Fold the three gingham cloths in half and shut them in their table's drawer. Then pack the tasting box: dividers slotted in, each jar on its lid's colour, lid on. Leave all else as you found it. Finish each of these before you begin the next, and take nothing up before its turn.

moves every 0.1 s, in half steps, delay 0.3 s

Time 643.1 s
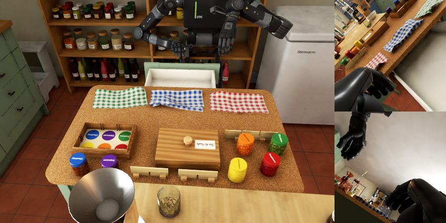C541 R513688579506532406502405468036t514522624i521572625m504573625r488572622l473574609e447694681 L564661544497600492536509593050t515486625i521420626m504420626r487420621l473418609e646648579

R510458443518496502500e501510418 L513500475496502502500t500499500m500502500r500502500
R514460433527496503500e498504393 L515500472493502503500t500495500i500503500m500501500l500501500
R517462428531494503500e496494375 L516502470493502503500t500499500i500502500m500502500r500502500l500502500
R520466423536494503500e499480362 L517502468493502503500t500497500i500502500l500502500
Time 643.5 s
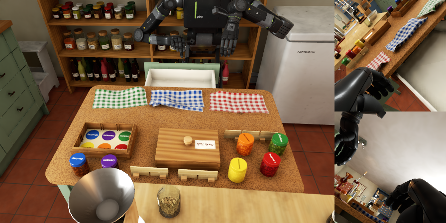C541 R514678572507535406502406465036t514522624i521572625m504573625r488572622l473574609e449697674 L566661540497600492537509593046t515483624i521422625m504422625r487422622l473420609e647649579

R521470421537494504500e504470358 L517502468492502505500t499500500m500502500r500502500
R523472425537494504500e511462365 L517502468492502505500t500498500i500502500m500501500l500502500
R525478430535494505500e517460379 L517502468493502503500t500493499i500504499m500502499
R525480433533494504500 L519500469493502503500t500501500i500501500m500501500r500501500
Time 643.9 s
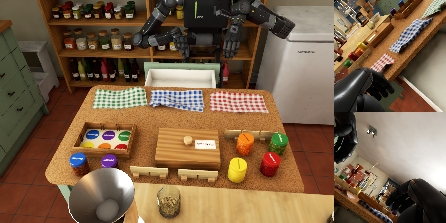C541 R517672559509552415505414449036t514522624i521572625m504573625r488572622l473574609e448697652 L569662535495599488538513592040t515480624i521425625m504424625r487424622l473422609e650650581

R526482432531496503500 L519502469493502503500t500502500m501500500r500501500l500501500
R530482434531496503500 L519504469493502503500t500504501m500500501
R532482433532496506500 L519504469493502503500r500501500l500501500
R532482433532494506500 L523502467493500503500t500496500i500502500m500501500
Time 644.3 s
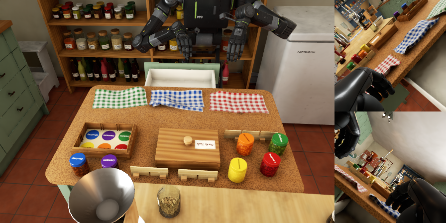C541 R521668545510570429510429431036t514522624i521572625m504573625r488572622l473574609e452689628 L572662528493598484539518590034t515476624i521428625m504426625r487425622l472423609e653651583

R535484432532494506500 L523502467493500503500t500499500i500501500r500501500l500501500
R538488432535496505500 L523504467492500502500m500501500
R540490436533496507500 L522504469492502502500
R535492448527496505500 L520504472
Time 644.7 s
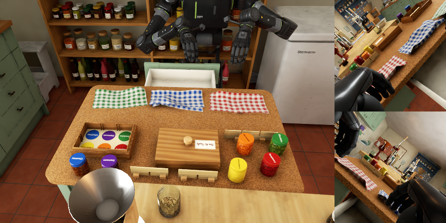C541 R527666532509583445514445418036t514522624i521572625m504573625r488572622l473574609e460681611 L576663521491598480539522589037t515479624i521427625m504426626r488426622l472424609e655652585

R526492462520498503500 L515500479496500502500
R513494480511500502500 L506498490
hold
hold
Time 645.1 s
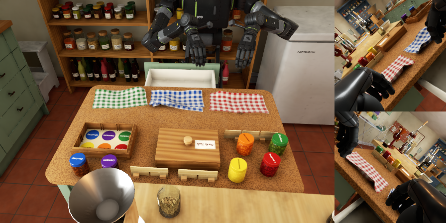C541 R534665521507593465519464409036t514522624i521572625m504573625r488572622l473574609e471671597 L580665515489597476540526588036t515479624i521428625m504427626r488427622l472425609e657654587

R496498502498500499500
hold
hold
hold
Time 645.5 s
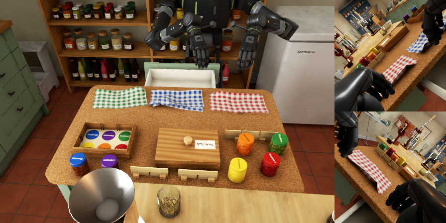C541 R536665518506595470520469407036t514522624i521572625m504573625r488572622l473574609e474668594 L581665513489596475539527588036t515479624i521428625m504427626r488427622l472425609e658654587

hold
L496498502
R497498501
L496498502
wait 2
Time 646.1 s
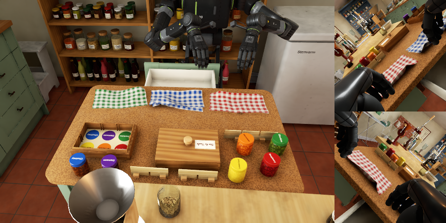C541 R536665518506595469520469407036t514522624i521572625m504573625r488572622l473574609e474669595 L581665513489596475539527588036t515479624i521428625m504427626r488427622l472425609e658654587

hold
R504498498 L503498499497500501500
R509500494498500499500 L508500495
R517502487497500498500 L513502487494502501500
R521504482494500499500e513498494 L516504482493502503500
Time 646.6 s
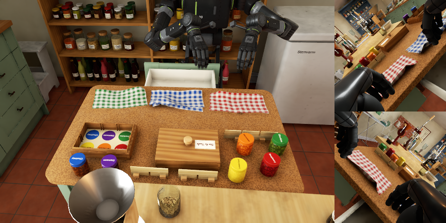C541 R536665518506595469520469407036t514522624i521572625m504573625r488572622l473574609e474669595 L581665513489596475539527588036t515479624i521428625m504427626r488427622l472425609e657654587

R524504480494498499500 L517504480493500503500
R523504479494498499500 L517504480493500503500
R523504479494498499500 L515504479493500503500
R519504477494500499500 L515506479493500503500
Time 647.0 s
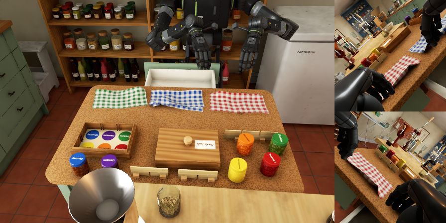C541 R539666515507594467519467408036t514522624i521572625m504573625r488572622l473574609e476669594 L583666510487595472540531586036t515479624i521428625m504427626r488427622l472425609e659655588

R518506478494500499500 L514506478493500503500
R518506478 L514504478493500503500
R515508479496500500500 L511504479493502503500
R517504477496500500500 L511506479
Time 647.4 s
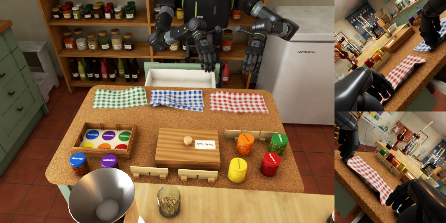C541 R544667510508593464520463409036t514522624i521572625m504573625r488572622l473574609e479669593 L586667506486594468539535585036t515479624i521428625m504427626r488427622l472425609e660656589

R514506478494500499500 L510508480496500502500
R512506477 L509508478494500501500
R512508477497500498500 L507506478494500501500
R512506477497498498500 L508506476494500501500
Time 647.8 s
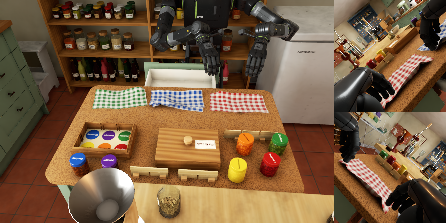C541 R547669505508592462520461410036t514522624i521572625m504573625r488572622l473574609e483668592 L589669501484592465539538584036t515479624i521428625m504427626r488427622l472425609e661657590

R509508478496498500500 L507506478
R509508478496500500500 L507508478497500501500
R507508478 L504506479497500501500e494498494
R505506477 L505508477496500502500
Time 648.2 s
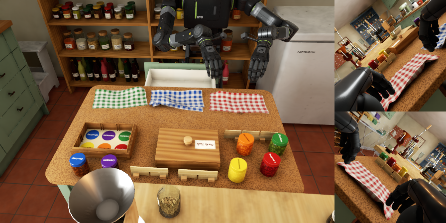C541 R550670500509591460520459411036t514522624i521572625m504573625r488572622l473574609e486668591 L591670496483591463539541583036t515479624i521428625m504427626r488427622l472425609e660658590

R505506477498500499500 L505506477
R505506477 L502508478497500501500
R502508478496500500500 L499508478
R502508478 L499508478
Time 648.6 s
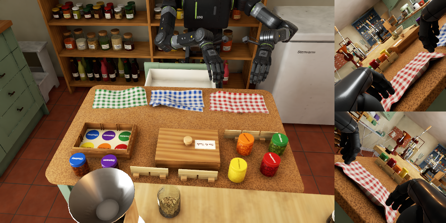C541 R551672496509591459520458412036t514522624i521572625m504573625r488572622l473574609e489668590 L592672492482590461538543582036t515479624i521428625m504427626r488427622l472425609e659658589

R502508478 L500508477
R500508477 L500508477497500501500
R498510477 L498508477
R496510476 L496510476
